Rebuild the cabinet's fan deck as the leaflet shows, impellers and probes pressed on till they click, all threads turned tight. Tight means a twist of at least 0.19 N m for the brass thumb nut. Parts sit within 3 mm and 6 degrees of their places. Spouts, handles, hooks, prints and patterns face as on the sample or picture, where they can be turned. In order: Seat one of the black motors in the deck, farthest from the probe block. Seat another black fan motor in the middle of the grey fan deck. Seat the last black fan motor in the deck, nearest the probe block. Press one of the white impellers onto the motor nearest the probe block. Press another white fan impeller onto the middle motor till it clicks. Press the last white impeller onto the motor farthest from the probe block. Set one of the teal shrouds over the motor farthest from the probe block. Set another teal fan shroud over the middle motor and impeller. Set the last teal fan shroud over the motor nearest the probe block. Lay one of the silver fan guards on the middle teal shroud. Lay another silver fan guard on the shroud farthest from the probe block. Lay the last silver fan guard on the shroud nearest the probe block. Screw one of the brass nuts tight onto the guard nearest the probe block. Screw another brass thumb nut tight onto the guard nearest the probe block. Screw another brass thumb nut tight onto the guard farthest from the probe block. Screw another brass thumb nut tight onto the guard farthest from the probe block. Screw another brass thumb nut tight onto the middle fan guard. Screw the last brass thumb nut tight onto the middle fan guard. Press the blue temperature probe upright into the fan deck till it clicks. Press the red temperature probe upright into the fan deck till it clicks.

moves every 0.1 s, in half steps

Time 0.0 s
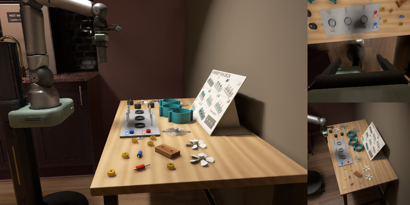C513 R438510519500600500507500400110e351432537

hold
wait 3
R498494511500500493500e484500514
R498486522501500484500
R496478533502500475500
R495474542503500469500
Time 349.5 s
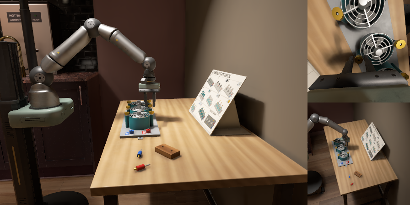C513 R493572540501600500401501513033e418464555

R500500500500392500500
R500500500502392501500
R500500500499392502500
R500500500500394500500
R499500502500394500500
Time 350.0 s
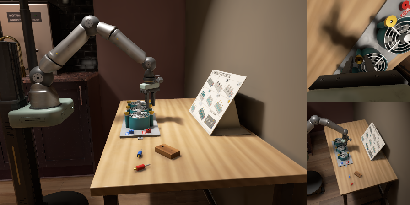C513 R493572541500600500438501422033e419462545

R498500499500392500500
R500500500500392500500
R500500500500394500500
R500500500500394500500
R500500500500392500500
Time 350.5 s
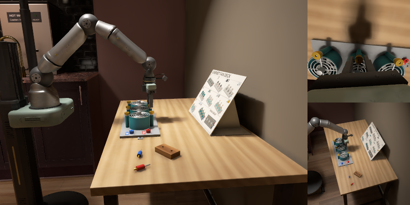C513 R493572541500600500535500406033e419462535

R500500500500392500500
R500500500499392502500
R500500500499394502500
R500502500500394500500
R500502500500394500500
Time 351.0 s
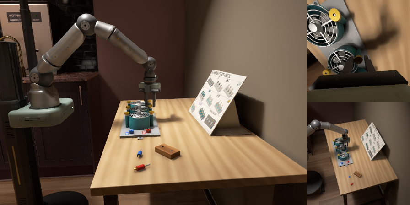C513 R493572540500600500598500482033e419464526

R500500500500394500500
R500500500500392500500
R498500499502392501500
R500500500502392501500
R502500501500394500500
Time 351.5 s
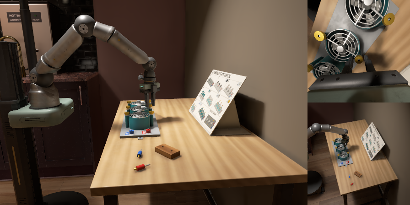C513 R493572540500600500573500568033e420467517

R500502500500394500500
R500500500500392500500
R500500500500392500500
R500500500500400500500
R500500500500438500500
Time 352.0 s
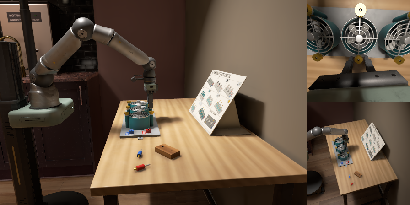C513 R493572540500600499472501596033e420471508

hold
hold
R500500500502500501467
hold
hold
